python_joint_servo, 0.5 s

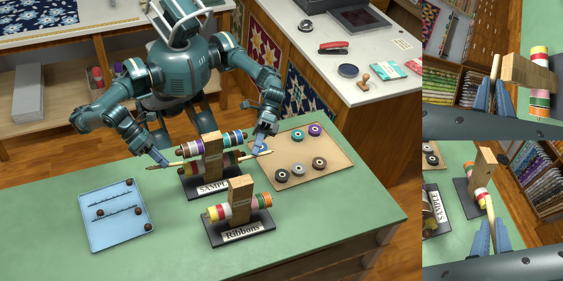R joints 98 57 -60 79 -84 77 -53, 595 -312 295, 64 44 -63, 77 -36 53, 11. L joints 96 5 -55 46 -97 53 -90, 706 -52 313, 60 -71 -38, -43 12 -90, 11. Torso joints 239. Base. Camera 1348 -544 1219, -61 32 -73, 47 88 -1
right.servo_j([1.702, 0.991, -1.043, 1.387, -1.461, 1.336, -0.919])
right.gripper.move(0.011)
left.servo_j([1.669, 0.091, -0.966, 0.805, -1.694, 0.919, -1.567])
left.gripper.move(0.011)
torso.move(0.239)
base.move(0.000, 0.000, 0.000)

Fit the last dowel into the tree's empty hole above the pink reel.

right.servo_j([1.702, 0.992, -1.042, 1.387, -1.460, 1.336, -0.920])
right.gripper.move(0.000)
left.servo_j([1.669, 0.090, -0.967, 0.805, -1.695, 0.919, -1.566])
left.gripper.move(0.000)
base.move(0.008, 0.044, 0.000)
